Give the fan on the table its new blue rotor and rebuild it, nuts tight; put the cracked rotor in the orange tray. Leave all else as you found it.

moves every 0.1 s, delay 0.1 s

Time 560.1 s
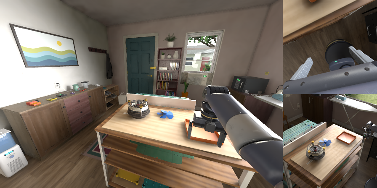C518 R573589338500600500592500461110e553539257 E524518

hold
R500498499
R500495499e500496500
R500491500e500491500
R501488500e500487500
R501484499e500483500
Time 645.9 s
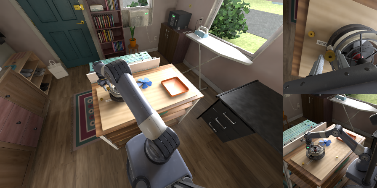C552 R426663389501600500554500584039e477569332 E478552

R501499500500556500500
R501499499500554500500
R501499499500554500500
R501499499500555500500
R501499500500555500500
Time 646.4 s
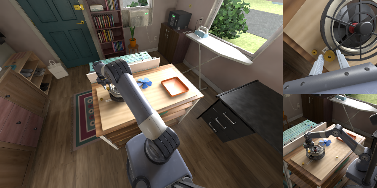C552 R426663389500600499599500487039e477569332 E478552

R501499500500555500500
R501499499500555499500
R501499499500554499500
R501499499501555500500
R501499500501555500500
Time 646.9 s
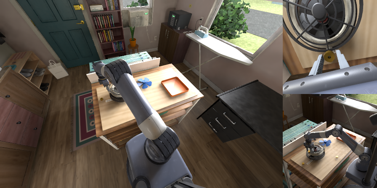C552 R426663389500600500540500408039e477569332 E478552

R501499500500555500500
R501499499500553500500
R502499499500549500500
R502499499500530500500
R501499500500511500500
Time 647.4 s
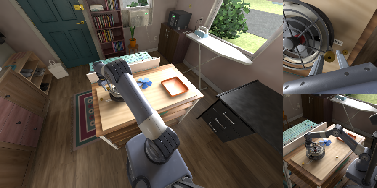C552 R426663389500600500448500415039e477569332 E478552

hold
R501499499
R502499499500499500492
hold
R501499500500500500492
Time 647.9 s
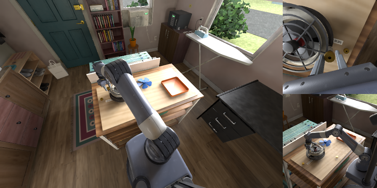C552 R426663389500600500445500417031e477569332 E478552

hold
R500499499500500500492
hold
R501499499500496501492
R501499499500478501500
R501499499500459501500
R500499499500448501500
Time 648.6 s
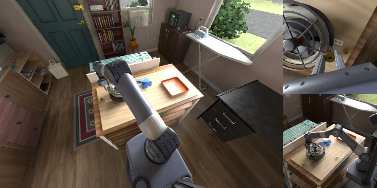C552 R426663389500600500456500410029e477569332 E478552

R500499499500445501500
R500499498500445501500
R500499498500445501500
R500499498499445501500
R501499498499445501500
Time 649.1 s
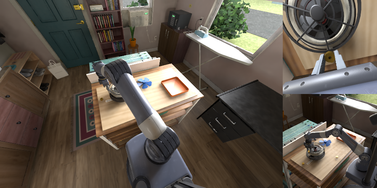C552 R426663389500600500553500415029e477569331 E478552

R501499498499445501500
R501499497499445501500
R501499497499445500500
R501499497499445500500
R501499497499446500500
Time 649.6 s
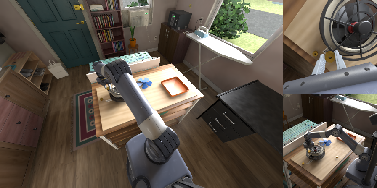C552 R426663389500600500600500492029e477569331 E478552

R502499497499446500500
R502499497499446500500
R502499497499445500500
R502499497499445500500
R502499498499445500500
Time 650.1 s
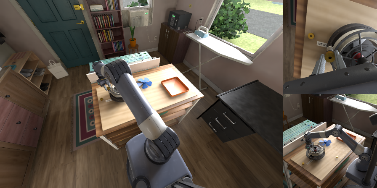C552 R426663389500600501558499581029e477569331 E478552

R503499498499444500500
R503499498499445500500
R503499498499445500500
R503499499499445500500
R502499499499445500500
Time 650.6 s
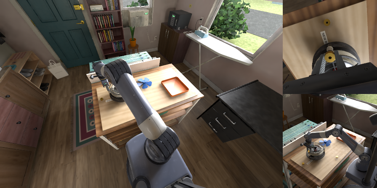C552 R426663389500600501450499587029e477568331 E478552

R502499499499445500500
R502499499500446500500
R502499499500445500500
R502499499500447500500
R502499500500450500500
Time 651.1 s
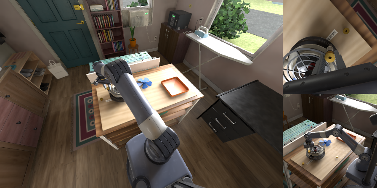C552 R426663389500600500400500502029e477568331 E478552

R501499500500470500500
R501499500500488500500
hold
hold
R501499499500500500510
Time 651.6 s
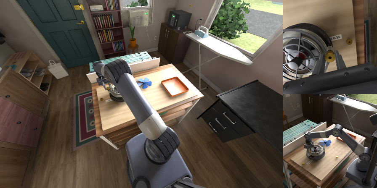C552 R426663389500600500411500455029e477569332 E478552

hold
hold
hold
R501499500500504500500
R501499500500522500500
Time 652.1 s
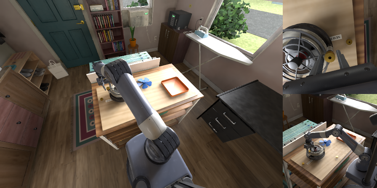C552 R426663389500600500410500456039e477569331 E478552

R502499499500542500500
R502499499500552500500
R501499499500555500500
R501499500500555500500
R501499499500555499500
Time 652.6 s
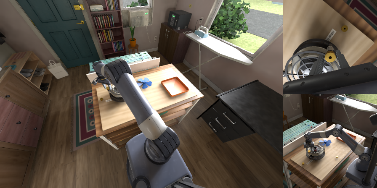C552 R426663389500600500407500537039e477569332 E478552

R501499499500555499500
R501499499500554500500
R501499500500555500500
R501499500500555500500
R501499499500555500500
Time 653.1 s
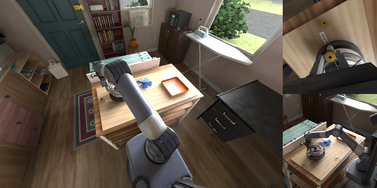C552 R426663389500600500474500597039e477569332 E478552

R502499499500554500500
R502499499500554500500
R501499500500555499500
R501499500500555499500
R501499499500555500500
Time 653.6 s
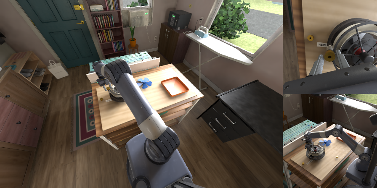C552 R426663389501600500577500564039e477569332 E478552

R501499499500555500500
R501499499500555500500
R501500499500556500500
R502499499501556500500
R501498500501555500500
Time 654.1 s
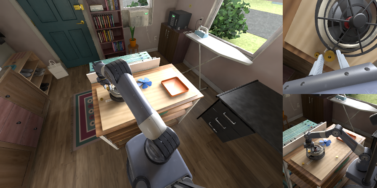C552 R426663389500600499594500467039e477569332 E478552

R501499500500555500500
R501499500500554500500
R501499499500555500500
R501499499500555500500
R501499499500555500500
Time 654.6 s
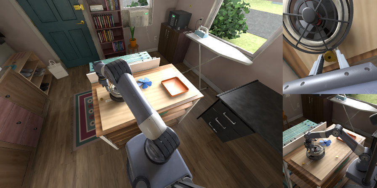C552 R426663389500600500529500404039e477569332 E478552

R501499500500554500500
R501499499500549500500
R502499499500530500500
R502499500500511500500
R501499500
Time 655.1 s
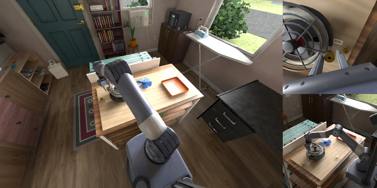C552 R426663389500600500445500417039e477568332 E478552

hold
R501499499500500500492
hold
R501499499500500500492
R501499499
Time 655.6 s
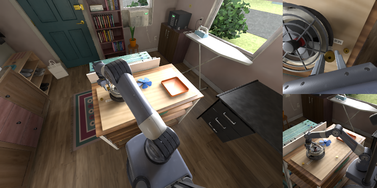C552 R426663389500600500444500417030e477569332 E478552

R501499499500500500492
hold
R501499499500496500492
R501499499500478500500
R501499499500458500500
R501499499500449501500
R501499499500446501500
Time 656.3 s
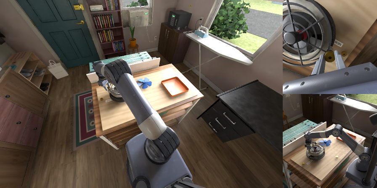C552 R426663389500600500474500404029e477569332 E478552

R501499498500445501500
R501499498500444501500
R501499498500445500500
R501499498500445500500
R501499498499445501500
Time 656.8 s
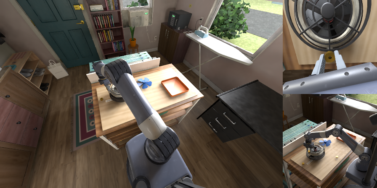C552 R426663389500600500569500428029e477569331 E478552

R501499498499446500500
R501499498500446500500
R501499498499446501500
R501499498499444500500
R502499498500445500500
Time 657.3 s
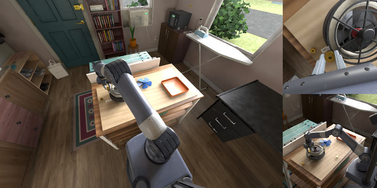C552 R426663389500600500597500523029e477569332 E478552

R502499498499444501500
R502499498499445500500
R502499498500445500500
R502499498499444500500
R502499498499445500500
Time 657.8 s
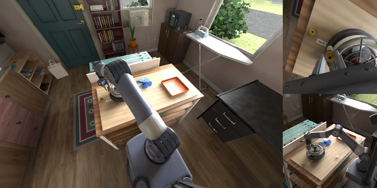C552 R426663389500600500531499595029e477569331 E478552

R502499498499446500500
R502499498499445500500
R502499499499444500500
R502499499499445500500
R502499499499445500500
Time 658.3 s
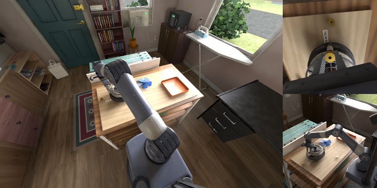C552 R426663389500600501434500575029e477569331 E478552

R502499499499445500500
R502499499499445500500
R502499499500446500500
R501499499500451500500
R501499499500470500500
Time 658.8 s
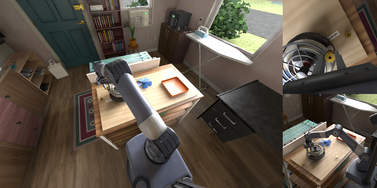C552 R426663389500600501402500481029e477568331 E478552

R501499499500488500500
hold
hold
R501499499500500500510
hold
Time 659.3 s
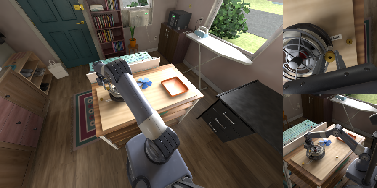C552 R426663389500600500411500455029e477568331 E478552

hold
hold
R502499500500504500500
R502499500500520500500
R501499500500538500500
